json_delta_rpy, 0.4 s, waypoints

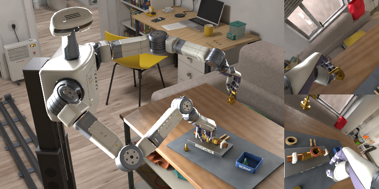R 636 -37 102, 5 0 -100, 99 16 5, 8, tips 15 30 124, 15 63 126, 6 43 74, -10 40 66, -21 39 59. L 758 234 206, 0 0 -100, -81 -59 0, 7, tips 15 -35 124, 22 -57 125, 4 -57 125, -12 -57 121, -28 -53 109. Base. Camera 583 -1467 1148, -14 86 -49, 99 13 -4

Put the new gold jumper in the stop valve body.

{"right": {"position": {"x": -86.1, "y": 29.6, "z": -8.6}, "rotation": {"roll": -0.5, "pitch": 2.3, "yaw": 0.0}, "grip": 0.08, "thumb": {"thumb_x": 0.0, "thumb_y": -0.1, "thumb_z": 0.0}, "index": {"index_x": -0.3, "index_y": -0.2, "index_z": -0.1}, "middle": {"middle_x": -0.1, "middle_y": -0.1, "middle_z": -0.4}, "ring": {"ring_x": 0.0, "ring_y": -0.1, "ring_z": -0.1}, "little": {"little_x": 0.3, "little_y": 0.2, "little_z": 0.0}}, "left": {"position": {"x": -0.2, "y": -0.2, "z": 1.1}, "rotation": {"roll": 0.0, "pitch": -0.1, "yaw": 0.0}, "grip": 0.00, "thumb": {"thumb_x": 1.0, "thumb_y": -19.0, "thumb_z": -7.0}, "index": {"index_x": -1.7, "index_y": 11.7, "index_z": -4.9}, "middle": {"middle_x": 0.3, "middle_y": 5.9, "middle_z": -2.6}, "ring": {"ring_x": 0.7, "ring_y": 2.2, "ring_z": -0.4}, "little": {"little_x": 0.1, "little_y": 0.0, "little_z": 0.0}}, "base": {"forward": -0.1, "left": 0.0, "turn_left": 0.0}}
